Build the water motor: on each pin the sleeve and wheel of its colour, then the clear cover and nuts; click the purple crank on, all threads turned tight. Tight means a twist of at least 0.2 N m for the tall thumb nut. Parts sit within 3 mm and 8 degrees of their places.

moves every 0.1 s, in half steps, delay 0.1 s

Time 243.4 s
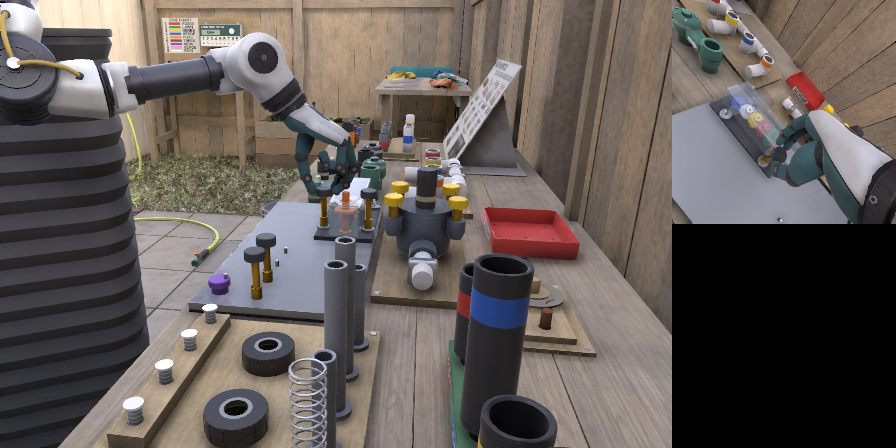C519 R497558462500600501598500519023t515526624i524564625m506564625r490540566l479540559e397515435

Ri500495500m500499499
Rt500505499i499498499m500497498
Rt501510498i499496498m499495498r500500497l500500498
Rt501510498
Rr500500497l501500497
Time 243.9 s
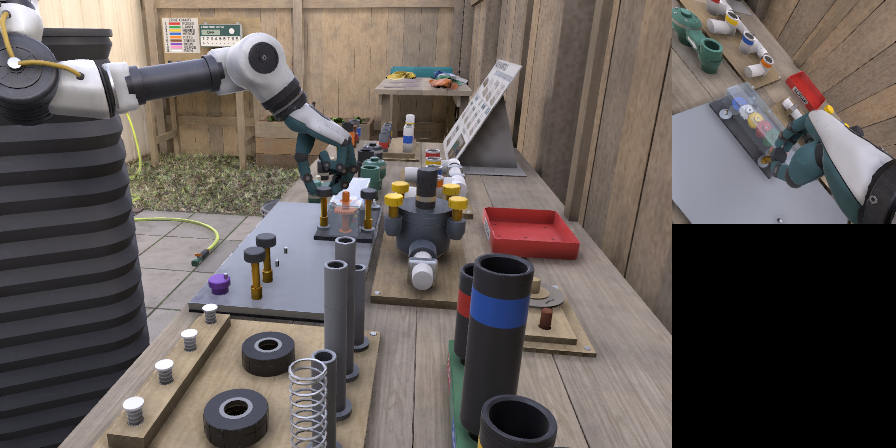C519 R498558462500600501598500519020t515526624i524561625m506562625r490540565l479540559e397515435

Ri499495499m500495498r500500497
Rr500500497l501501498
Rr500500497l500500498
hold
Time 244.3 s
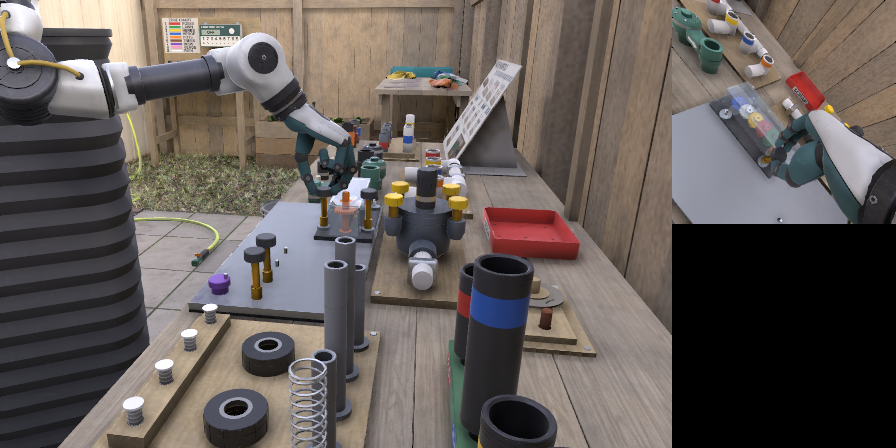C519 R497558462500600501598500519019t515527624i524561625m506561625r490540561l479540556e397515435

Rt500508498r500501497l500500498
Rt500504499i500498499m500497499r500500499l500501499
R496498501498496501500t501500500i500499500m500499500r500500501l500500501
R494498500500478500500t500498500i500502500m500502500
R494498500500450500500t500496500i500504500m500504500
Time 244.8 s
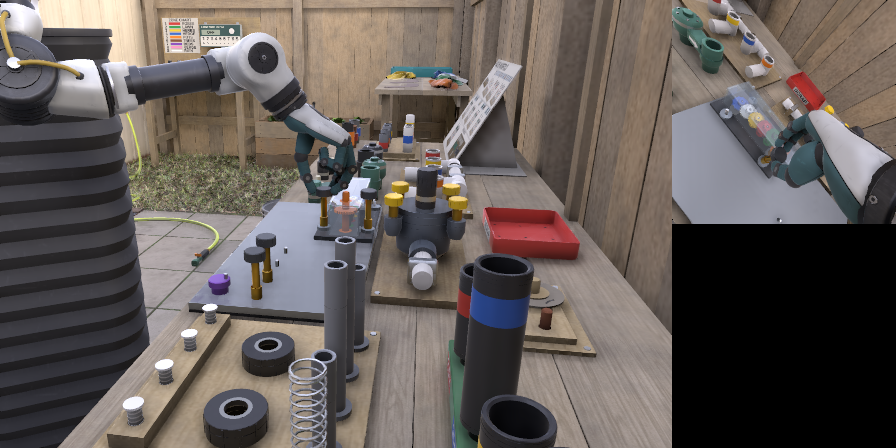C519 R497558462500600500598500521021t515526624i524562626m506562626r491540559l479540554e397515435

R496498501500436500500t500494500i500509499m500508499r500500502l501500502
R498496501500440500500t500499500i499509499m500508499r500500503l501499502
R499494503502460499500t500506501i499500500m500501500r500500506l500499505
R499496503502480499500t500506500i500501500m500501500
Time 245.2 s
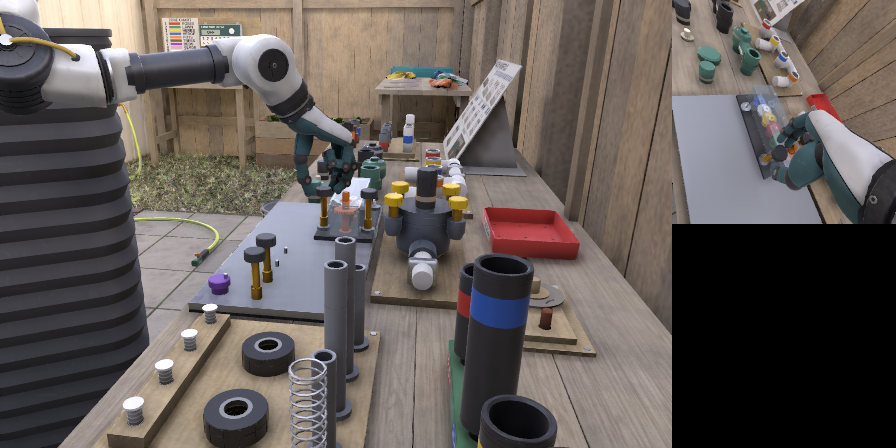C519 R497558462500600500583500555034t515522624i523571625m506571625r491540562l479539557e400510427

Rt500505500i500502500m500501500l500500502
Rt500505500
hold
Rt500501499i500499500m500499500
Rt501510497i500494499m500495499r499500498l500500498
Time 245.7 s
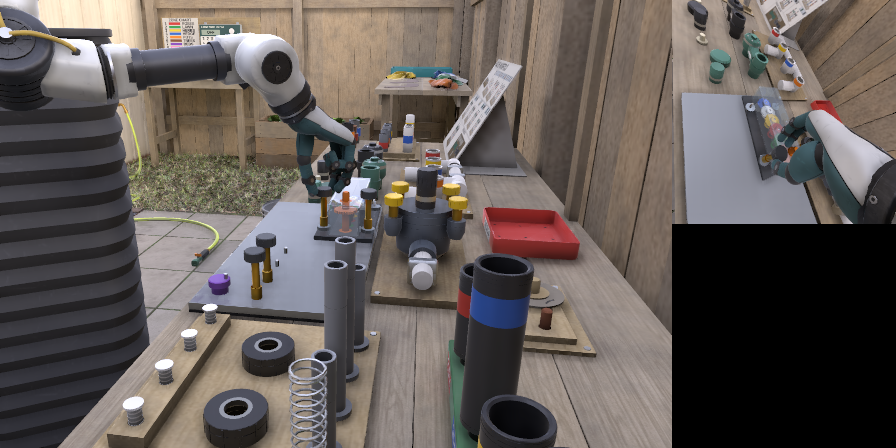C519 R497558462500600500580500560028t515529625i523572625m506571625r491540566l479539560e401508425

Rt502521493i499489498m500490497r500500497
Rt503528489i499487497m500487496r500500497l501500497
Rm500490496r500500497
R502494506500516500500t503527489i499489497m500488496r500500497l501501497
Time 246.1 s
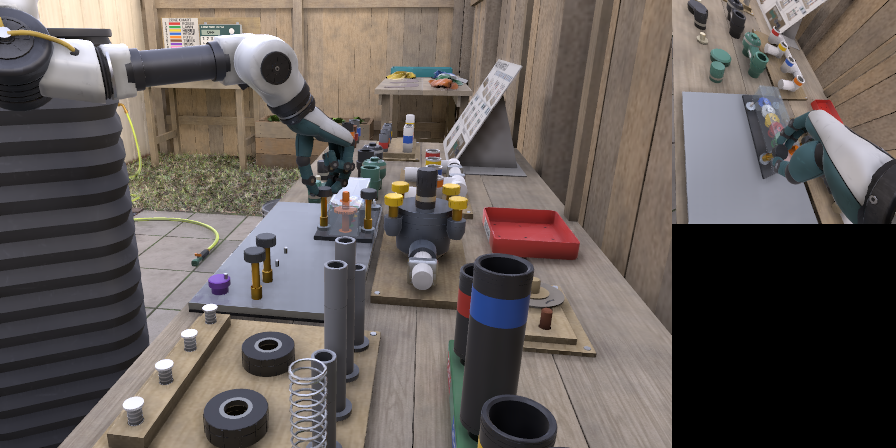C519 R496559462500600500580500560018t516533623i523566624m506566624r490540564l479539557e401508425

R502494506500544500500r500500497
R500496506499566498500m499488496r500500497l500500498
R499496504497576499500r500500497l500500498
R499496504497578499500
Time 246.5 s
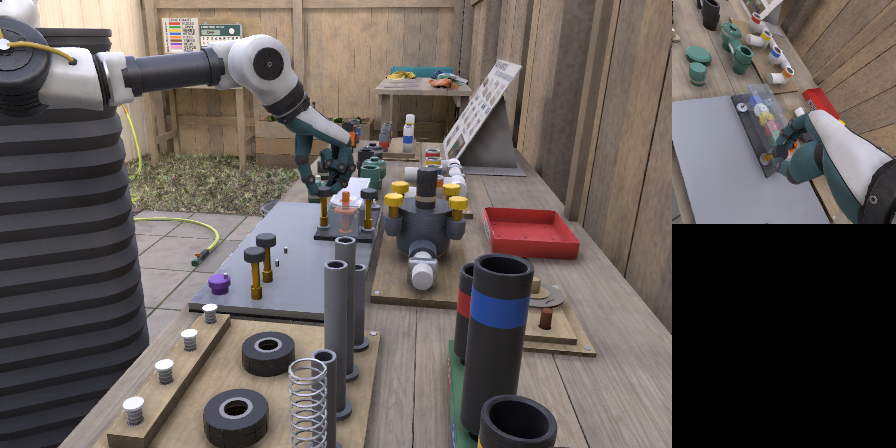C519 R496559462500600501592500539017t513533623i524564624m507566624r490540560l479540554e398512429

R501496504498580501500t510526489m499486495r500501498l500501498
R503496501500580500500
R503496503500580500500t515526489m500486494l500501499
R501494504497564499500t517526489r499501499l500501499
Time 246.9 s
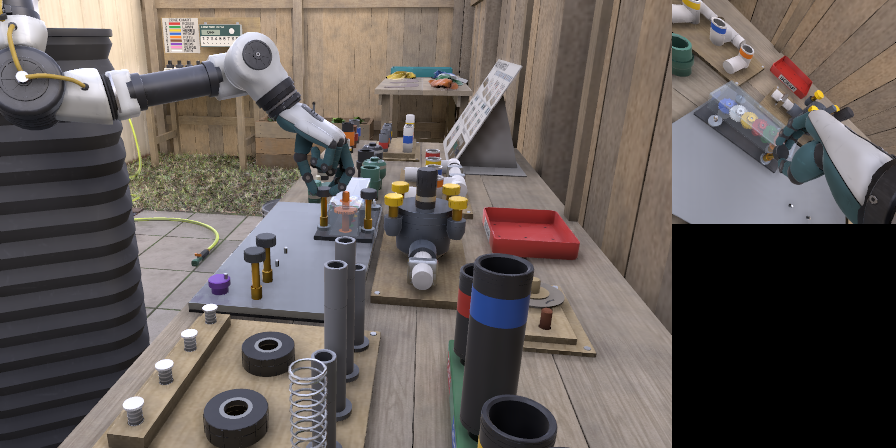C519 R496559463500600501599501488015t506534622i525563624m505566625r491541557l479540552e395519444

hold
R500494506498512501500t519526489i497489496m499489495r499501499
hold
Rt520525489r500502499
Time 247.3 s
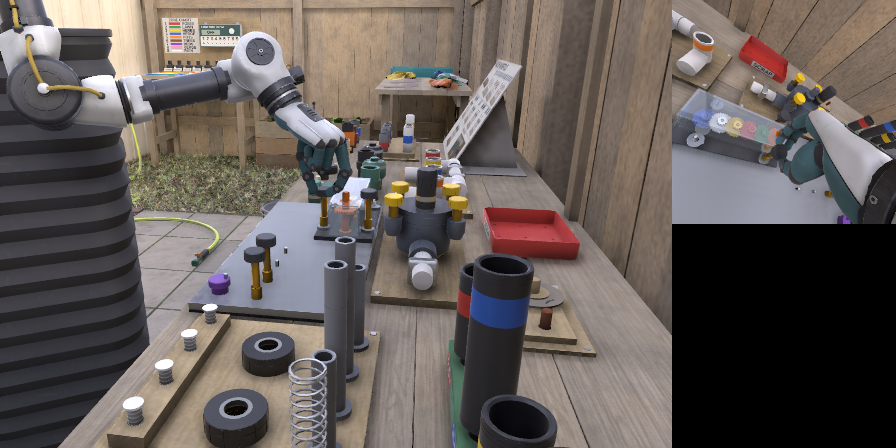C519 R496559462500600500592500460014t506536622i525565624m506564624r490541556l478541551e396521453

Rt515519493i497490497m500494498r500501500
Rt505506498i499496499m500499499
Rt499499500i500501500m500502500r500499500
Rt499496500i500502500m500504500r500499500
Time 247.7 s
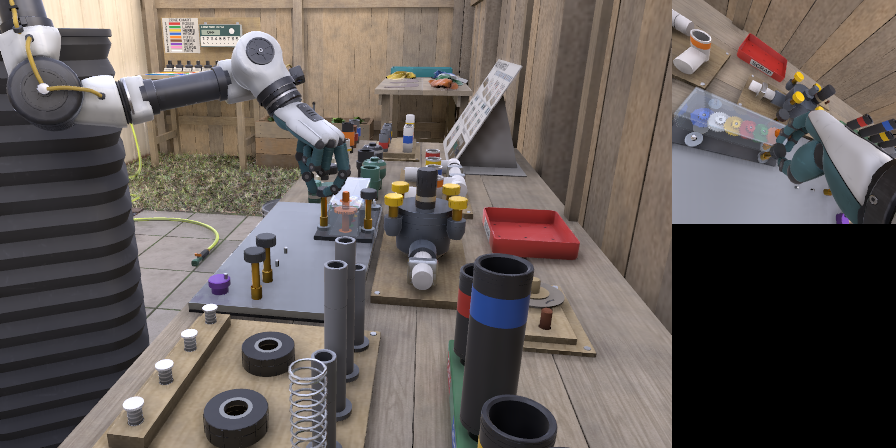C519 R496559462500600499592500460014t508536622i524567624m505562623r490542556l478541551e396521453

Rt501495500i500504500m500505500
Rt506490501i500505500m501507501r500500503l500500503
Rt508490502i500502501m501507502r500499504l500499503
Rt506494502i499499501m501504502r500499507l501498506
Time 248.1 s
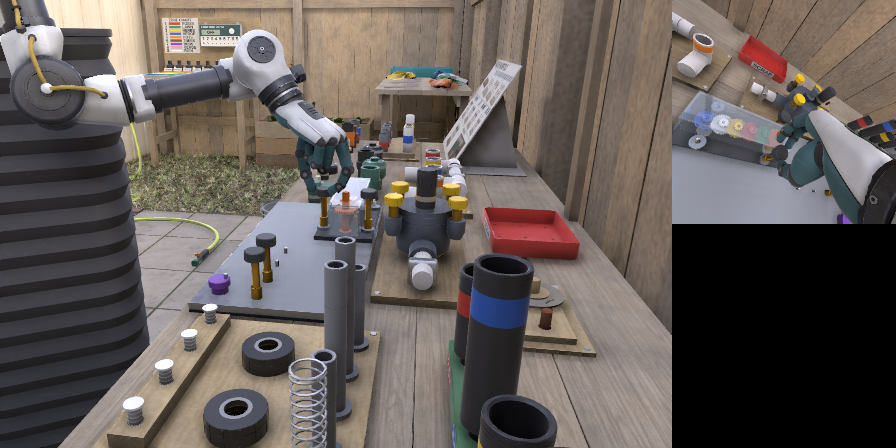C519 R497558463500600500592500460026t508529622i525571625m505569624r490541557l478541552e396521454

Rm501499501
Rm500497500r500500504l500500503
Rr500500502l500500502
Rt501500500r500500502
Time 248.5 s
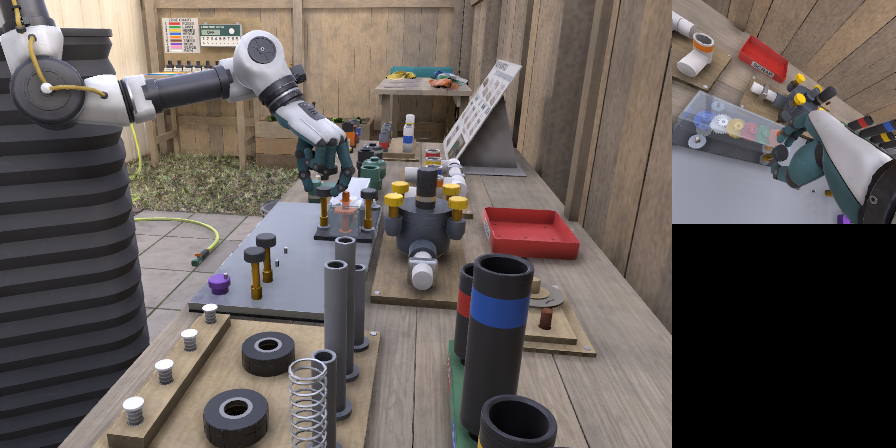C519 R497558463500600500592500460033t514523624i524570626m506571625r490540564l479539558e396521454

hold
Rl500500501
R500498500i500501500
R501500497501496497500
R503500497501478497500
R502500499500450500500
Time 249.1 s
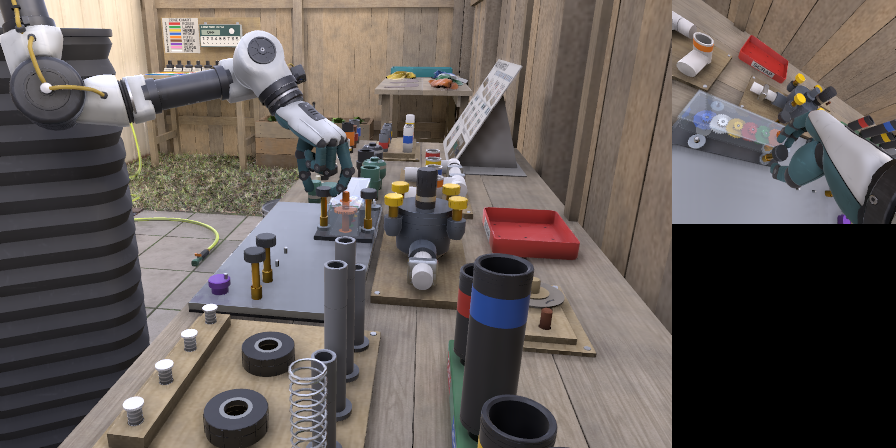C519 R497559463500600500592500461032t515523624i524571626m506570625r490540566l478539559e396521453

R500496500500436500500
R498496501500442500500
R497496503500460500500t500505500i500494500m500495500
R498498505500480500500
